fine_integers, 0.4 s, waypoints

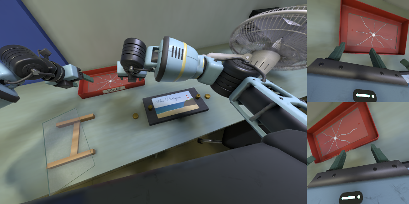R 627 10 848, 54 14 -83, -5 -98 -19, 75. L 646 239 846, 51 -19 -84, -3 -98 20, 74. Base. Camera 219 -15 1186, 58 -12 -81, -21 -98 0
62690,968,84805,-28474,1501,-8237,7523,64631,23869,84588,28387,296,7750,7430,0,0,0

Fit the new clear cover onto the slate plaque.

47032,467,85159,-28129,4481,-8452,7523,52685,24104,85136,27370,-2384,7164,7430,-1,-20,-1
